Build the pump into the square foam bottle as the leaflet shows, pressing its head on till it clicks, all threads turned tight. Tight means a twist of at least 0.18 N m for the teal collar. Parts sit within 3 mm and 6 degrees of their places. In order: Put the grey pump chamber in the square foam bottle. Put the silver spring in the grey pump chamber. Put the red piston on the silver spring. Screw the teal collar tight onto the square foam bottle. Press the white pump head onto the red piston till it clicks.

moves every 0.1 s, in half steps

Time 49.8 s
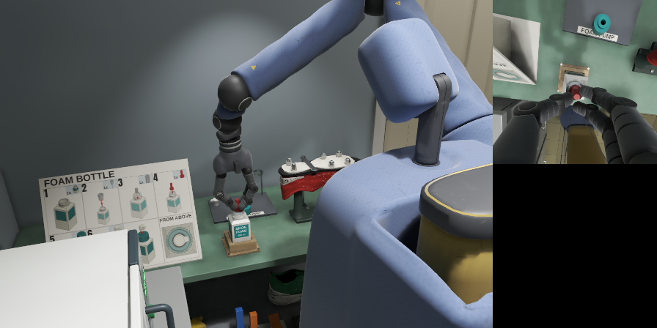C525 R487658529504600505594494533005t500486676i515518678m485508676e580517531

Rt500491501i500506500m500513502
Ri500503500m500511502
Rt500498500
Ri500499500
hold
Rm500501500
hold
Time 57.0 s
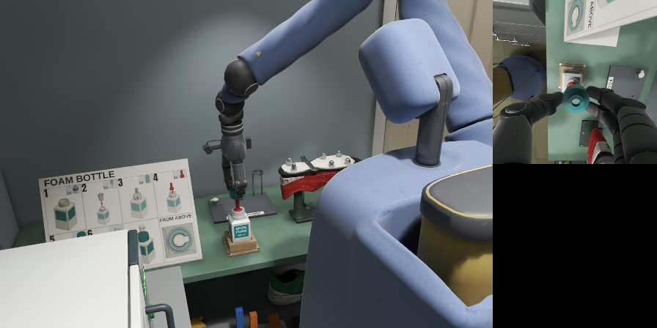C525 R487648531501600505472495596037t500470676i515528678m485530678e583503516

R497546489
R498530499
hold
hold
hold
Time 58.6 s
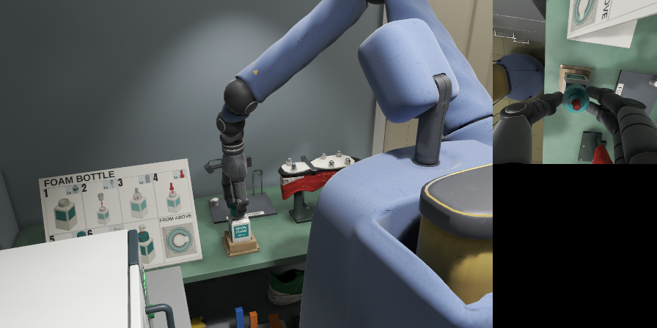C525 R487661530501600503471497596037t500470676i515528678m485530678e577510522

hold
hold
R499502497500520500500
R498502496502544501500
R498502496502572501500e500520523
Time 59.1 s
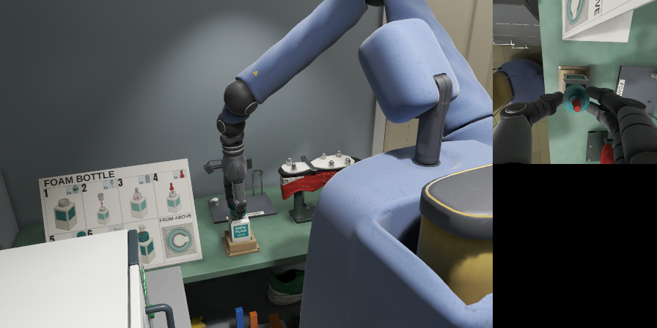C525 R487662530501600503480497598037t500470676i515528678m485530678e578511524

R497502498500592500500
R498502499500604500500
R498502499500606500500
R498502499501608498500e502536539
R498500499501608498500
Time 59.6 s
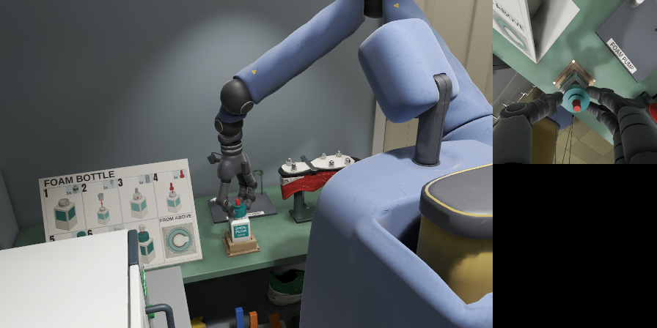C525 R487662531503600501568497573037t500470676i515528678m485530678e580519533

R499500497501608498500
R501502498500608500500e511542539
R501502498500606500500
R501502498501604498500
R499502497501602498500
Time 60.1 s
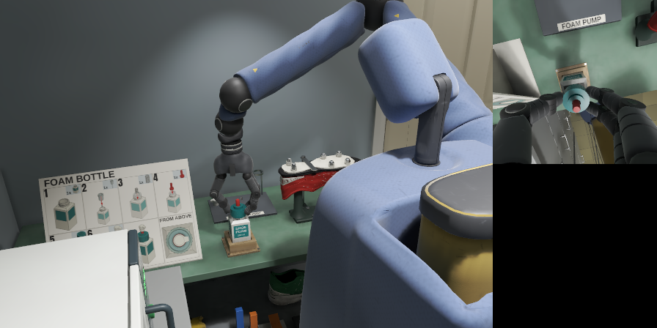C525 R487662531503600498600497496037t500470676i515528678m485530678e584529543

R499502497500602500500e513540536
R502502497500602500500
R502502497500602500500
R500500496500602500500e515540530
R500502496498604499500
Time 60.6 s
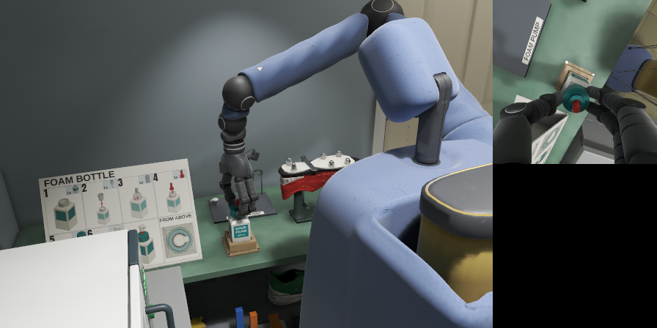C525 R487662531500600497549497413037t500470676i515528678m485530678e588538551

R501502494498602499500
R500500496498600499500e509536524
R500500496500600500500
R500500493500598500500
R500500493500598500500e504530516
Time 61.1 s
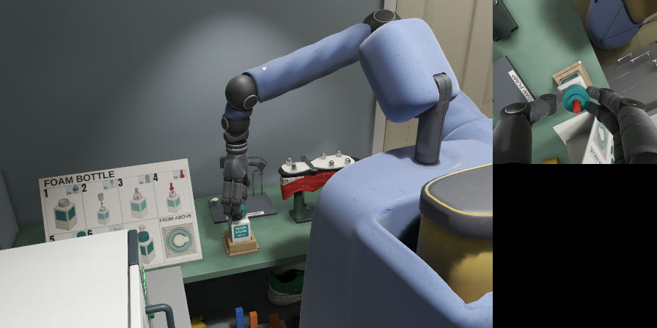C525 R488663531497600498470497405037t500470676i515528678m485530678e591547557

R499500495500596500500
R499500495500596500500
R499500495500596500500e499526513
R498502496499598502500
R496500495499598502500e496524511
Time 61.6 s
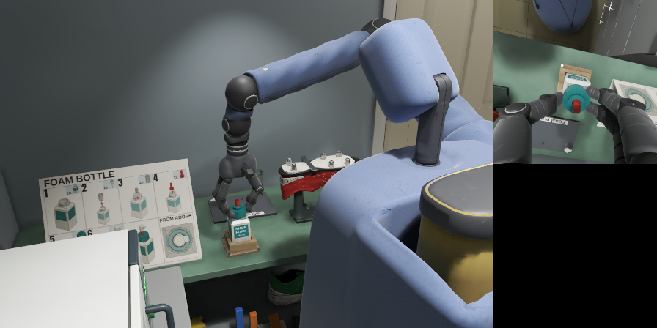C525 R488663530496600501404497471037t500470676i515528678m485530678e591552560

R496500495500598500500
R496500495500598500500
R496500495500588500500e493506500
R498502496500570500500e494468483
R498500496502546501500e496456476
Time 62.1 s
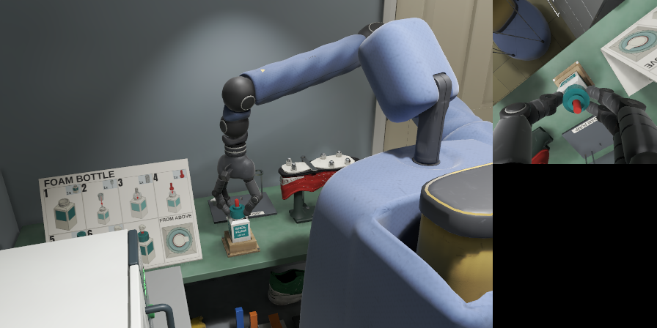C525 R487663530498600503413497549037t500470676i515528678m485530678e588553559

R498500496502520501500
R499500497
hold
hold
hold
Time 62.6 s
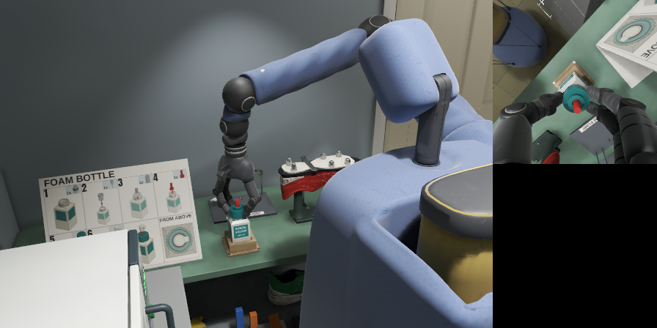C525 R487663530498600503418497557037t500470676i515528678m485530678e588549558

Rt500509498i500492498m500492498
Rt500501500i500499500m500499500
Rt500499500i500501500m500501500
Rt500498500i500503500m500503500
Rt500497500i500504500m500504500
Rt500493500i500509500m500507500
Rt500492500i500508500m500506500
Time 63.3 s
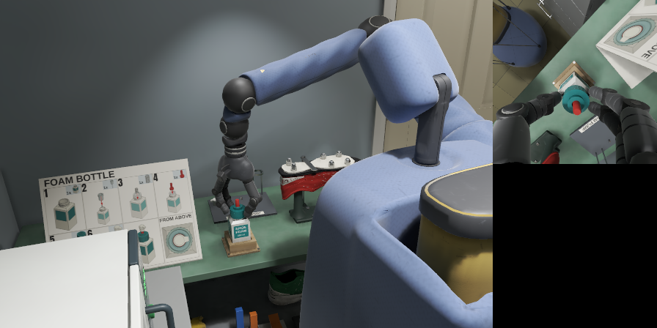C525 R487663530498600503418496557050t500463676i515536678m485536678e588550558

hold
hold
hold
R498498499498492499500e500484493
R500496500495474497500e497458477
R502494501494450494500
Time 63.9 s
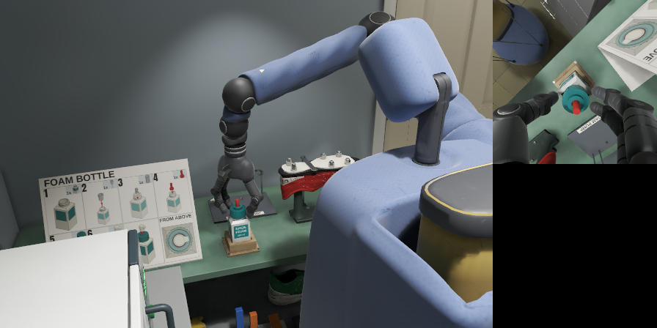C525 R487663530499600501413498550058t500459676i515539678m485539678e588545555

R500496500498424496500e498470480
R500498500498408499500
R498498499500402500500e499472483
R498498499500402500500
R498498499500406500500e499492495
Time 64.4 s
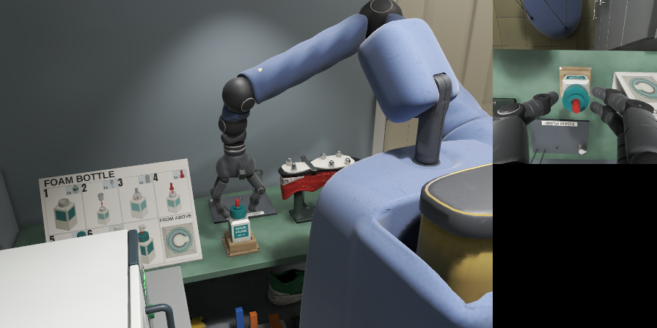C525 R487663531500600500404500472058t500459676i515539678m485539678e587537550

R498498499500410500500
R498498499500410500500
R499498497500406500500e494474483
R498498496500402500500
R498498499500398500500
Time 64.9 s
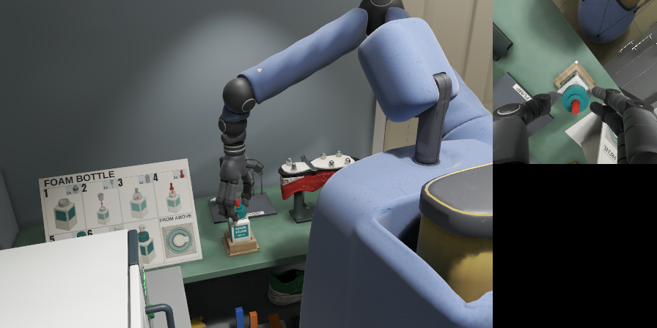C525 R487663531500600500449500414058t500459676i515539678m485539678e586532547

R498498499500396500500e492472474
R498498499500396500500
R498496496500396500500
R498498496500396500500e489472472
R498498499500396500500
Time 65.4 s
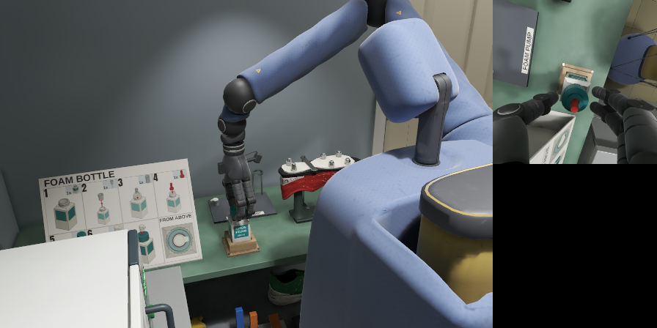C525 R487663531500600500541500409058t500459676i515539678m485539678e584524539

R498498496500396500500e486470468
R498498496500398500500
R499498497500398500500e487472467
R499498497500396500500
R499498497500396500500
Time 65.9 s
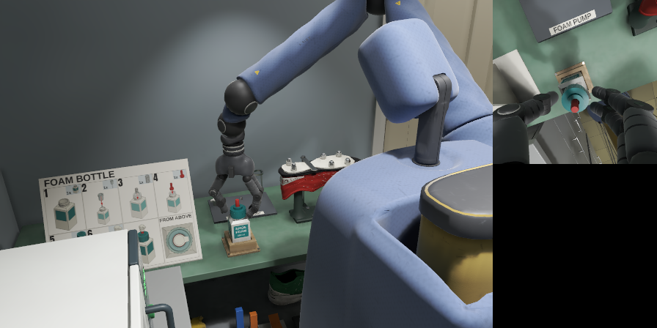C525 R487663531500600500598500479058t500459676i515539678m485539678e581516530

R499498497500396500500e484474465
R499498497500396500500
R500498496500398500500
R499498497500414500500e485480470
R499498497500436500500
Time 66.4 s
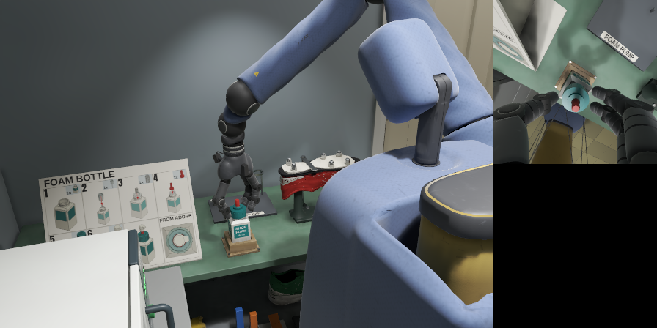C525 R487663530500600500575500567058t500459676i515539678m485539678e577509520

R499498497500462500500
R499498497500484500500
hold
R499498497500500500500
hold
hold
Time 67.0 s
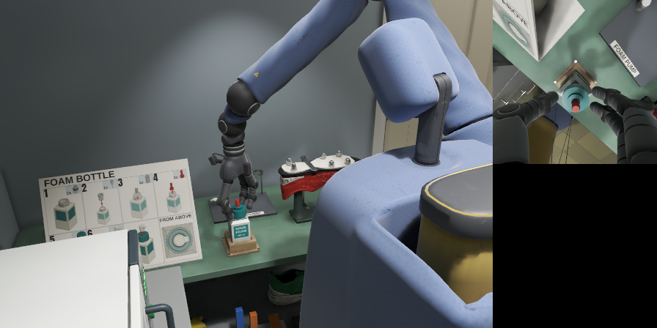C525 R487663530500600500557500582058t500459676i515539678m485539678e576507518

Ri500499500m500499500
Rt500504501i500495500m500495500
hold
Rt500505500i500494500m500495500
Rt500506500i500494500m500495500
Rt500506500i500494500m500495500
Rt500505500i500494500m500495500
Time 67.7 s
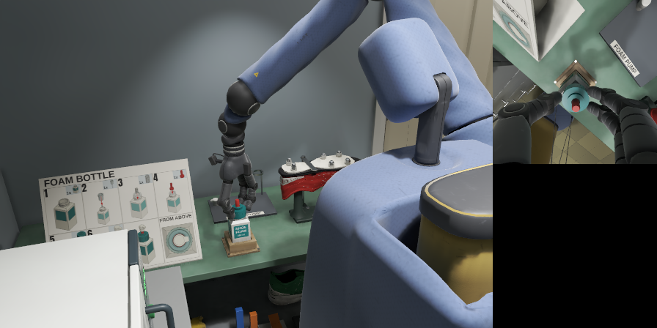C525 R487663530500600500557500582042t500467677i515531678m485531678e576507518

Rt500501500i500494500m500495500
Rt500502500i500499500m500499500
Rt500509497i500494498m500495498
Rt500516495i500489496m500490497
Rt500520493i500486495m500487496
Rt500518494
Ri500486496
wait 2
R499498497500518500500
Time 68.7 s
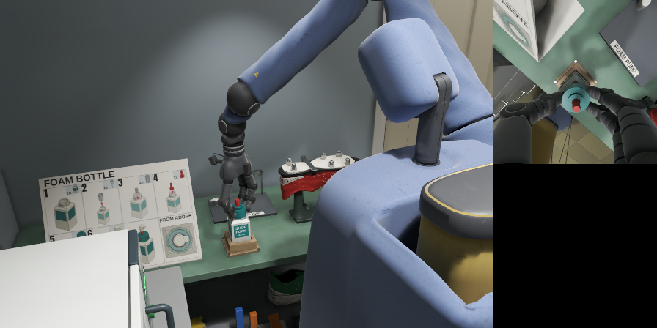C525 R487663530500600500557500582037t500470676i515529678m485529678e576508518

R498498499500540500500
R498498499500568500500e509520528
R498498499500592500500
R497498498500604500500e515530541
R497498498500606500500
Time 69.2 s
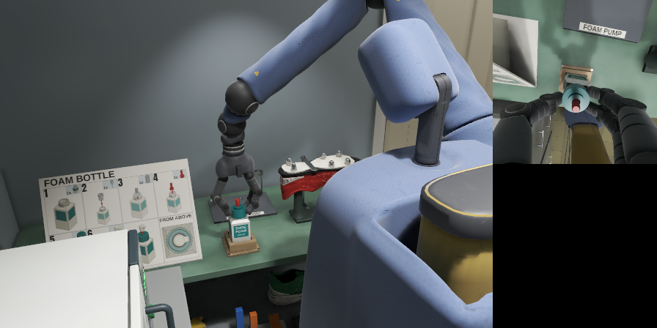C525 R487663530500600500595500531037t500470676i515529678m485529678e579513526

R498498496502606501500
R499498497502606501500e513532540
R500498500502606501500
R498498499500604500500e510532534
R499500497500604500500
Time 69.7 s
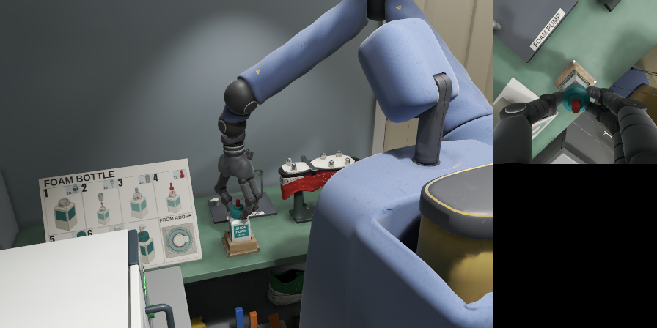C525 R487663531500600500574500432037t500470676i515529678m485529678e583521536

R499498497500602500500
R501498498500600500500e508534533
R501498498500600500500
R500498496501600498500e505532526
R500498496501602498500
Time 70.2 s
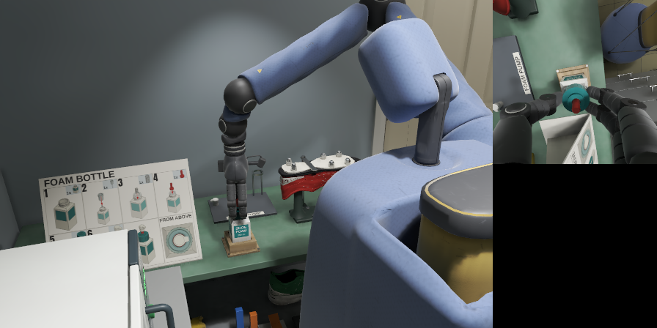C525 R487663531500600500491500400037t500470676i515529678m485529678e586529544

R499498495501602498500e502532524
R499498497500600500500
R500500496500600500500e504532524
R500498496500602500500
R500498496500600500500e501532522
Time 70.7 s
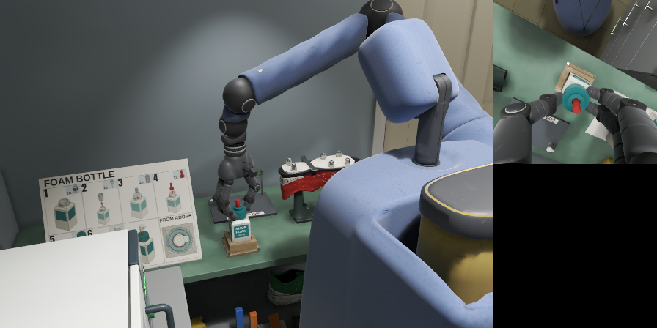C525 R488663530500600500415500448037t500470676i515529678m485529678e587537550

R499498497500600500500
R499498495500588500500
R499498495501566498500e498520511
R499498497501542498500
R499498497500520500500
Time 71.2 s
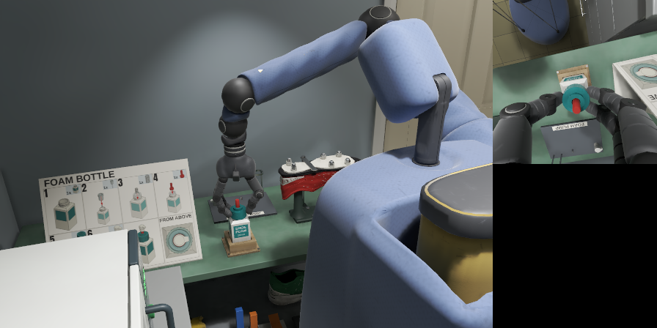C525 R488663530500600500400500504037t500470676i515529678m485529678e588543554

R499498497
hold
hold
R498498496501508498500
R498498496501514498500
R499498497500516500500
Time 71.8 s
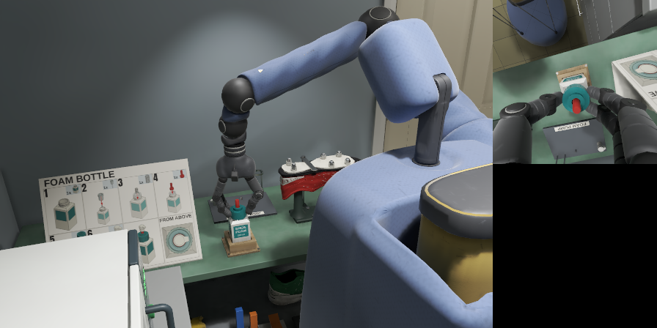C525 R488663530500600500400500510037t500470676i515529678m485529678e588544554

R499498497500516500500
hold
hold
hold
Rt500509498i500492498m500493498
Rt500501500i500499500m500499500
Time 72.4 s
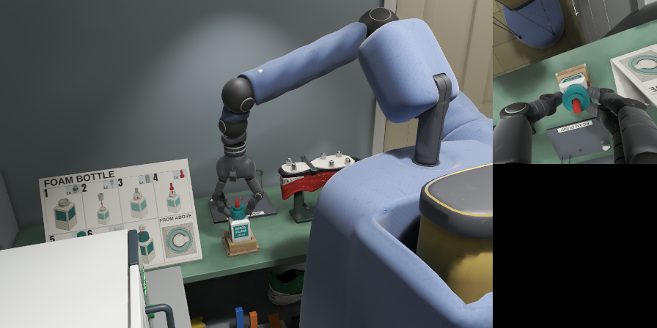C525 R488663530500600500401500515037t500470676i515529678m485529678e588544555

Rt500499500i500502500m500501500
Rt500498500i500503500m500503500
Rt500497500i500504500m500504500
Rt500494500i500507500m500506500
Rt500494500m500505500
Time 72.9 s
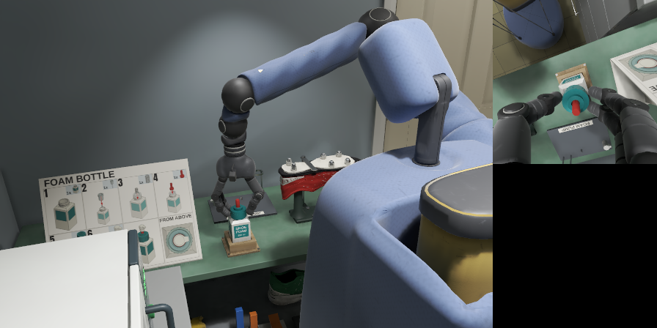C525 R488663530500600500401500516047t500465677i515534678m485534678e588544555

Rt500496500
Ri500501500
Rm500501500
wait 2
R499466497t500505500i500495500m500495500e508480491
R497434501500494500500e514460480
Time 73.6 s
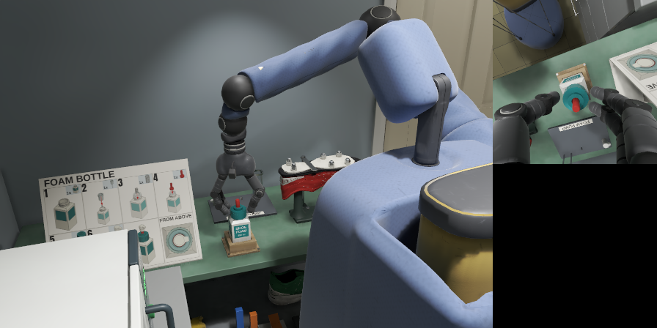C525 R488662530500600500401500517052t500462677i515537678m485536678e588543554

R493418512500470500500t500505500i500494500m500495500e514450473
R489432526500442500500t500505500i500494500m500495500e508454472
R486466536500422500500t500505500i500495500m500495500e497468477
R483500541500414500500t500505499i500496499e488484486
R483518541500410500500t500501500i500498500m500499500e481492489
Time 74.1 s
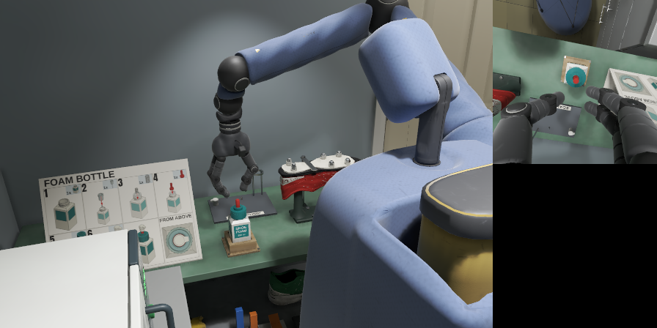C525 R484650539500600500410500457035t500471676i515528678m485528678e590532548

R483520541500410500500t500501500e479492488
R483522541500408500500e478492487
R483522541502406501500e476492486
R482522543502406501500e474492485
R482520543502406501500e471492483
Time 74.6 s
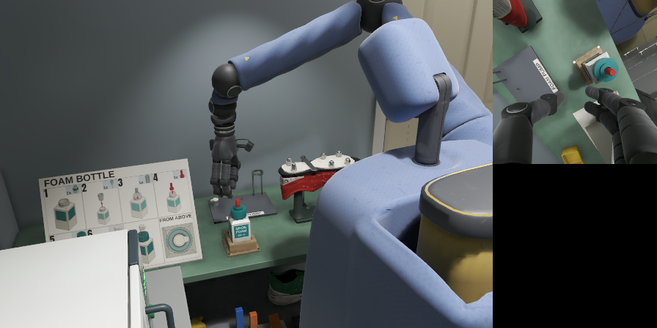C525 R480656549500600499464499407035t500471676i515528678m485529678e584529543

R483520544502406501500m500499500e471494483
R484522542502406501500e467494480
R483522544502404501500e465494481
R480522544500402500500t500499500e461496479
R482522543500402500500e458498477
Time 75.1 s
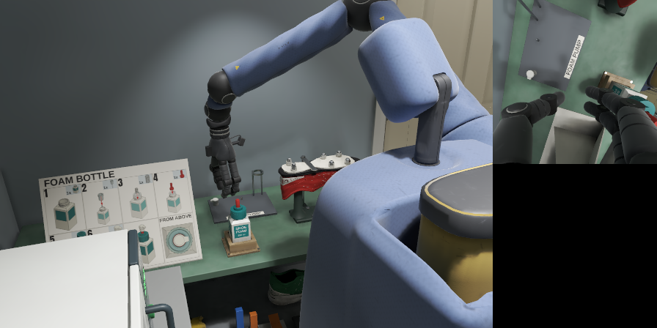C525 R476663563501600499556499417035t500471676i515528678m485528678e575527538

R482524543502402501500e456500476
R482522545502402501500e455502478
R482522545502400501500e452504478
R481522547501400503500e451508477
R482522545499400502500
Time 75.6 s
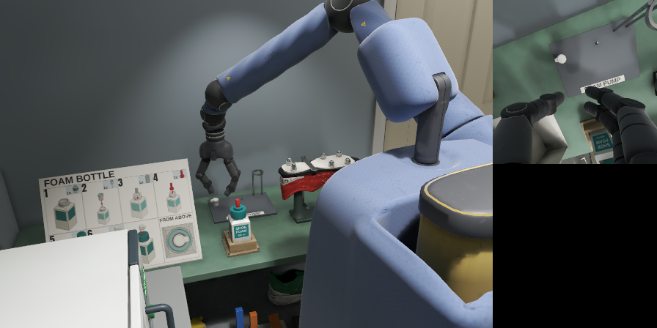C525 R471669575500600499600500493035t500470676i515528678m485528678e563526530

R483522544500402500500
R483520541502408501500
R484520539502412501500e472532509
R484518539502414501500e486544527
R485520540499416502500e488548532
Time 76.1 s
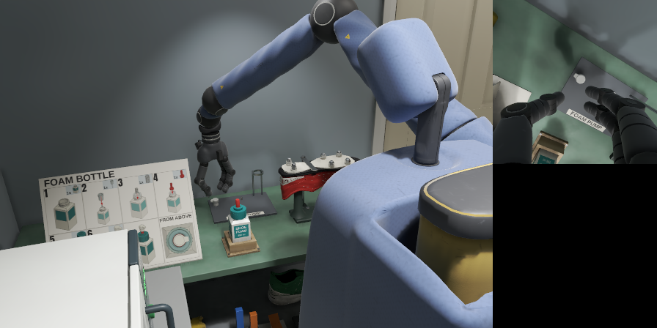C525 R467675587500600500573500569035t500470676i515528678m485528678e553532529

R487518534500424500500e489544526
R489512526502436501500e489538522
R492506514502458501500e492526514
R497502505
hold
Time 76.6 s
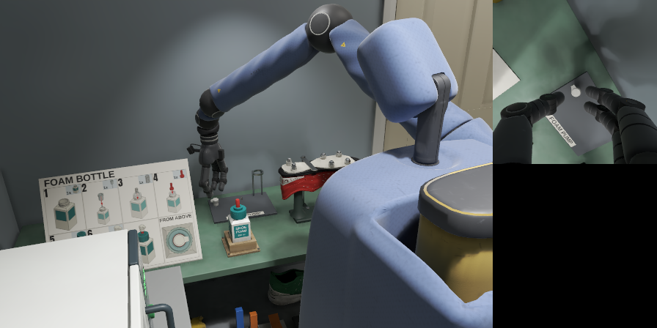C525 R465678592500600500540500592035t500470676i515528678m485528678e552539533

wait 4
R501496498
hold
hold
hold
R502518497e500526519
R503538495e506542534
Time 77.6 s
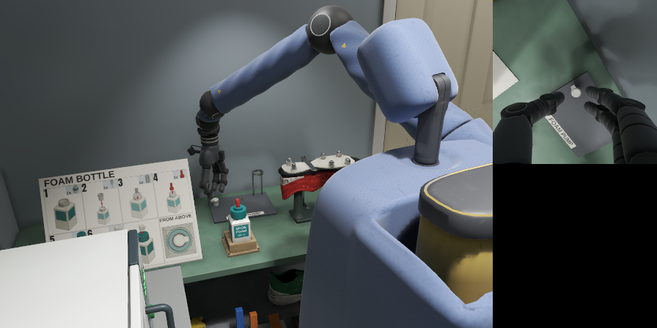C525 R465681592500600500541500591035t500470676i515528678m485528678e552540534

R503548495e505550538
R501540498e504546533
R499522497e501532522
hold
hold
